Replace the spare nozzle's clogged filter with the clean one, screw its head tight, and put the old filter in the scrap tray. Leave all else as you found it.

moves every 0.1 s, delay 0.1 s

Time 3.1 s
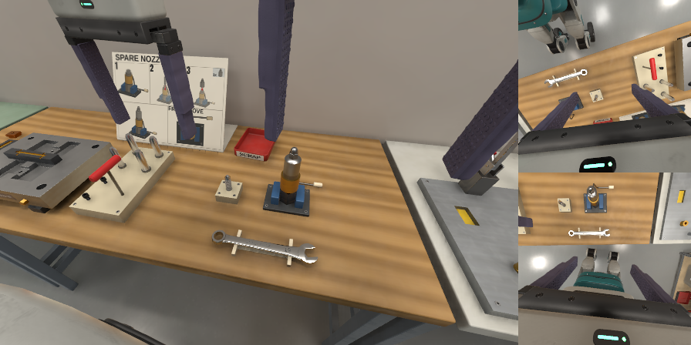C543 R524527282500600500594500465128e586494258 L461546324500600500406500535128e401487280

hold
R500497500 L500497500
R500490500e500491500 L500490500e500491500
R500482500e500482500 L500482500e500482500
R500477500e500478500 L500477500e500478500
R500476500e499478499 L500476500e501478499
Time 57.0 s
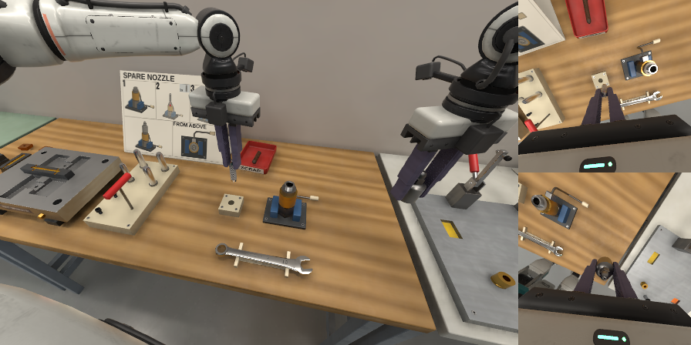C543 R577579315500600500599500515037e615519250 L492580343500600500594500466015e425510313

L551493493e545493507
L551499493e545497505
L547501494e542500503
L540503495e536501501
L526507496
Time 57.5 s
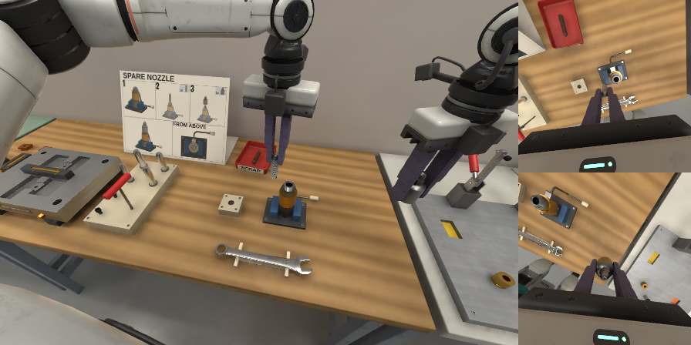C543 R577579315500600500599500515037e615519250 L516577339499600500594501466015e446508315

L512511498
L504508500
hold
hold
hold
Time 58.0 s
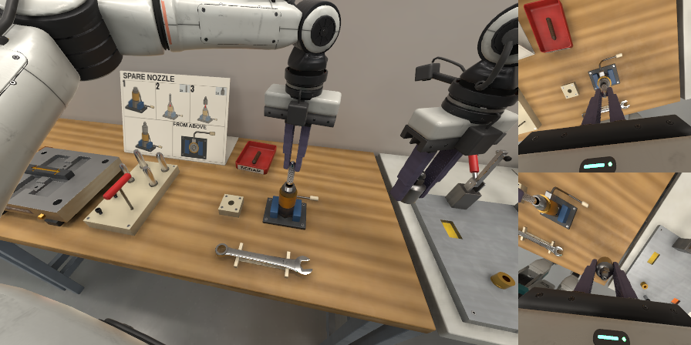C543 R577579315500600500599500515037e615519250 L524581338500600500594500466015e452510315

hold
L499501501
L500503501
L500505501
L500505500
L500505500
L500505500
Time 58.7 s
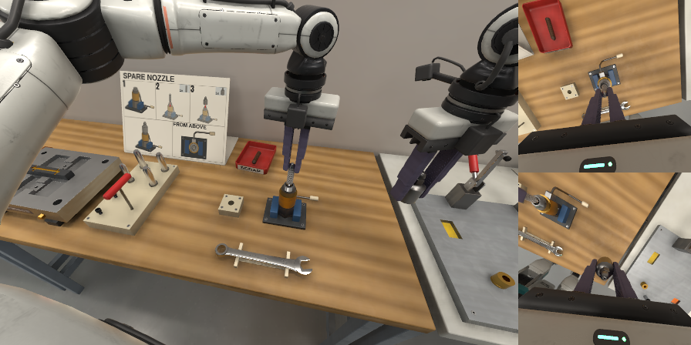C543 R577579315500600500599500515037e615519250 L524583339500600500594500466015e452512316

L500505500
L500505500
L500505500
L500505500
L500505500
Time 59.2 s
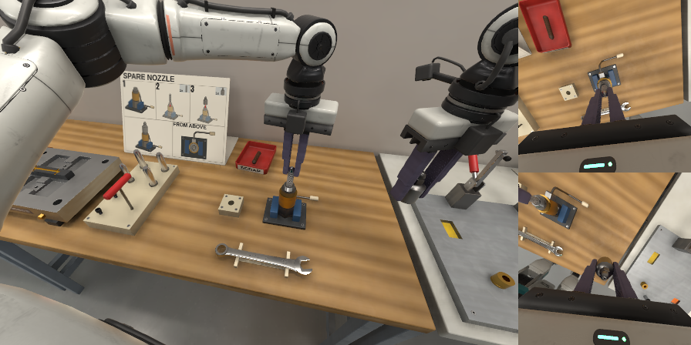C543 R577579315500600500599500515037e615519250 L524586339500600500594500466015e452513316

L500505500
L500504500
L500504500
L500505500
L500505500
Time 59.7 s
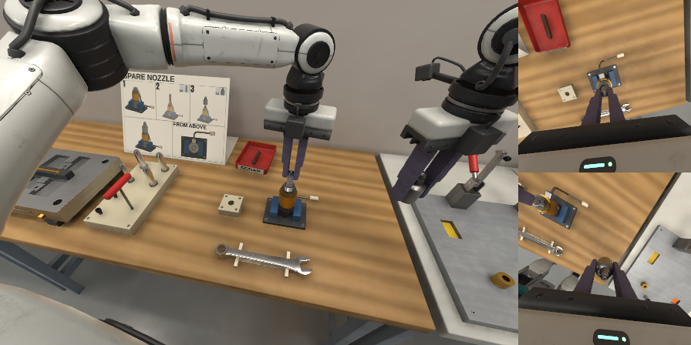C543 R577579315500600500599500515037e615519250 L524589339500600500594500466015e452514317

L500505500
L500505500
L500505500
L500505500e501498499
L500504500e501498499
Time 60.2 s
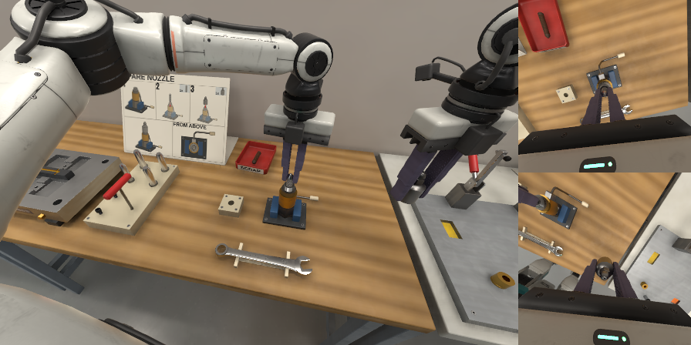C543 R577579315500600500599500515037e615519250 L524592339500600500594500466015e452515317

L500504500
L500505500
L500505500
L500505500
L500505500
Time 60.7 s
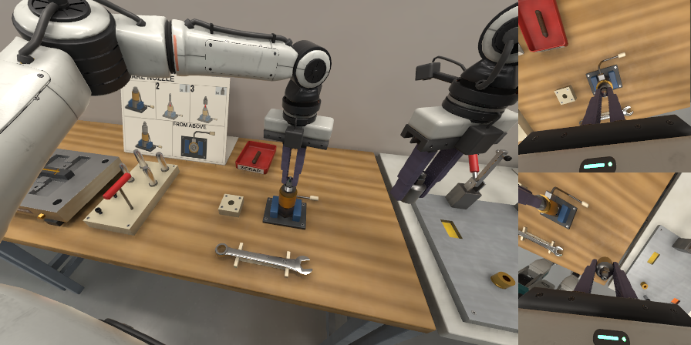C543 R577579315500600500599500515037e615519250 L524594339500600500594500466015e452516317

L500503500
L500503500
hold
hold
L500500500
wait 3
L500500500500500500521
hold
hold
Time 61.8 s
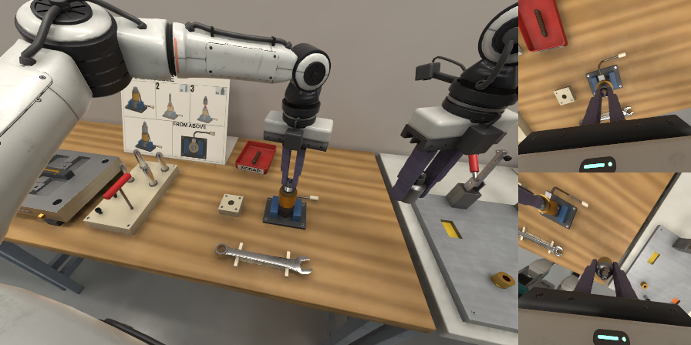C543 R577579315500600500599500515037e615519250 L524594339500600500594500466015e452516317

hold
hold
L500500500
L500497500
L500490500
R496499502 L498481499500499500509
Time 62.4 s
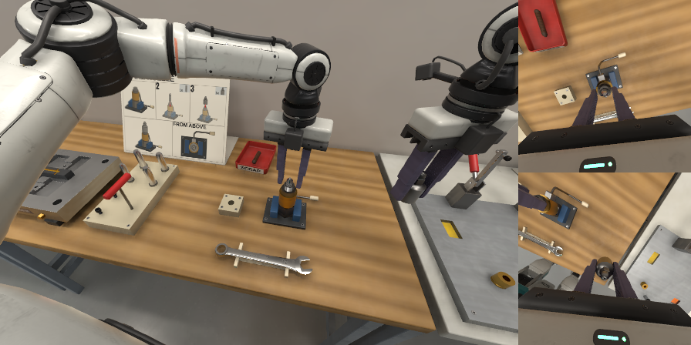C543 R577579315500600500599500515037e615519250 L524594339500600500594500466036e452516317

R486499506500498500500 L493474498500495500500
R473500511500496500500 L483475494500487500500
R461500516500495500500 L466487489500475500500e466484494
R453500520501494500500 L453498486500466500500e454486492
R450500521501493500500 L449502484499462500500e450491490
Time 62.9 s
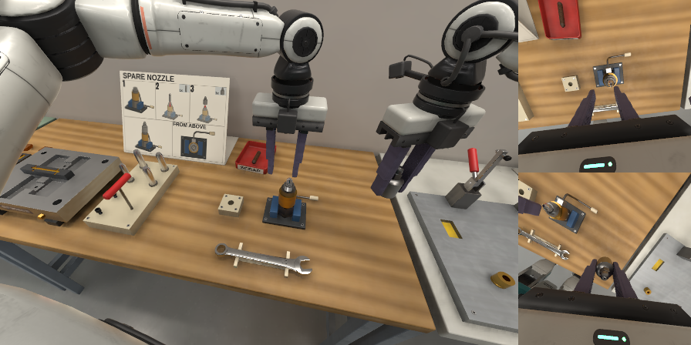C543 R564579321500600499598500521037e604518261 L513584335500600501600500494045e438508314

R450500521501493500500 L448503483499461500500e450494487
R450500522501493500500 L448504483499461500500e450498484
R450500522501493500500 L448504483499461501500e451501481
R451500521501493500500 L447504484499461501500e453504478
R456503519501494500500 L448503484499461501500e452508475
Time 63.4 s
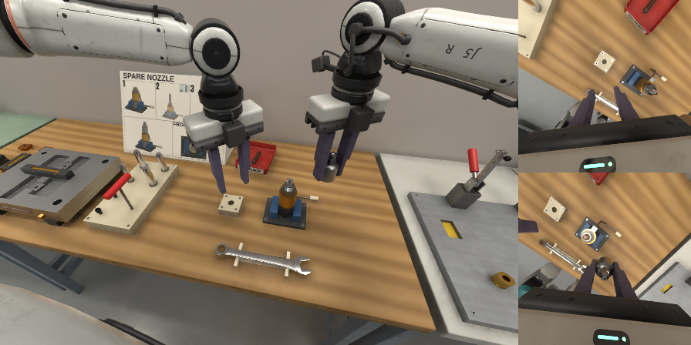C543 R536580333500600499594500534037e578519274 L484585326501600501577499563045e409507304

R467508514501495500500 L449503483499462501500e452520475
R480514509501497500500 L453504485499465501500e457526476
R493520504 L462503489499472501500
R499522501 L475502492500481501500
R501521500 L488501496500491501500
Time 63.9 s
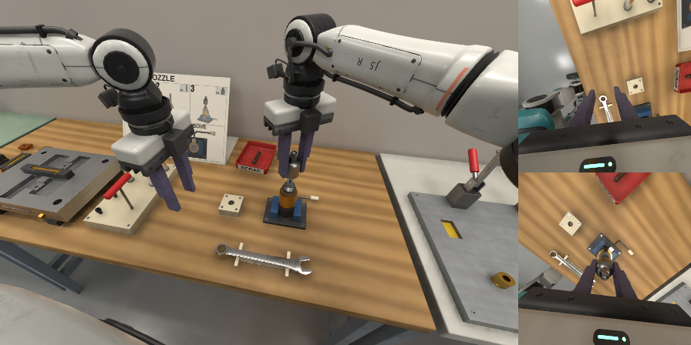C543 R524587338501600500592499540037e567525277 L460587319501600500526499597045e388519292

R501516500
R501508500
hold
hold
hold
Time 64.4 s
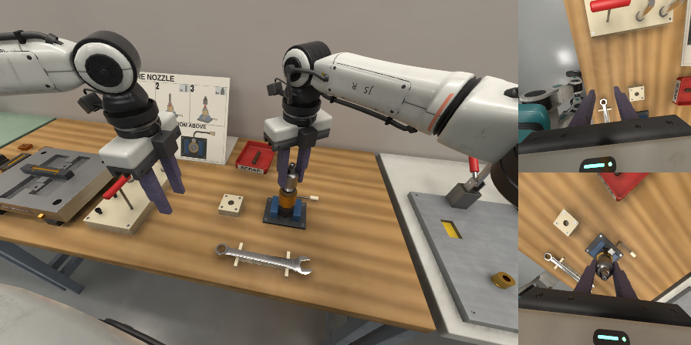C543 R524593338500600500592500540037e568527277 L459587318500600500521500598045e388519291

R500499500500501500500
R499501500500505500500
R499502500500508500500
R500503500500509500500
R500503500500509500500
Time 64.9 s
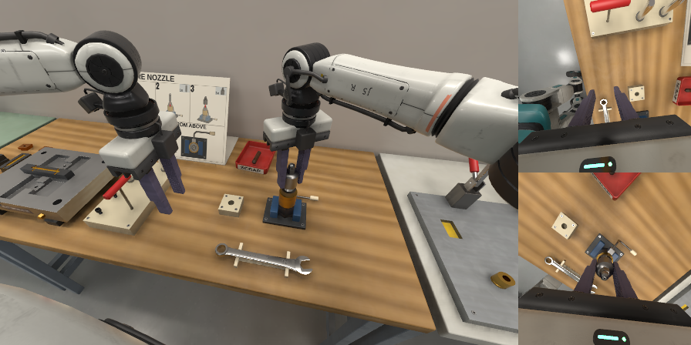C543 R524594338500600500595500530037e568527277 L459587318500600500521500598045e388519291

R500503499500509500500
R500502499500509500500
R500502500500509500500
R500502500500509501500
R500503500500509500500
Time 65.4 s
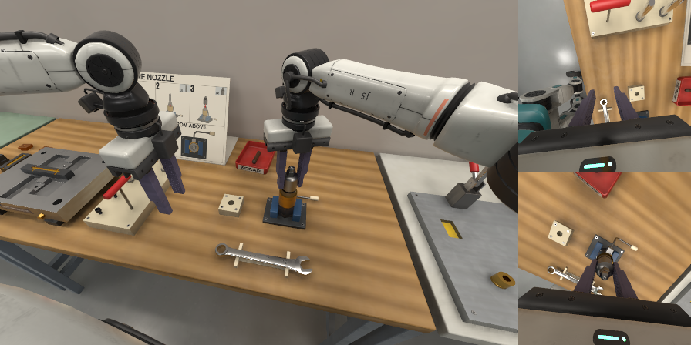C543 R524596338500600500599500513037e568528277 L459587318500600500521500598045e388519291

R500503500500508500500
hold
hold
R500503500500512500500
R500503500500526500500
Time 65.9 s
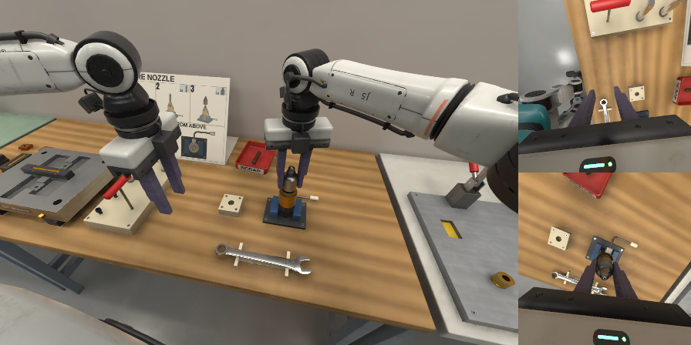C543 R524596338500600500600500504037e568528278 L459587318500600500521500598045e388519292

R500503500500539500500
R500503500500549500500
R500503500500553500500
R500503500500554500500
R500503500500554500500e500497499
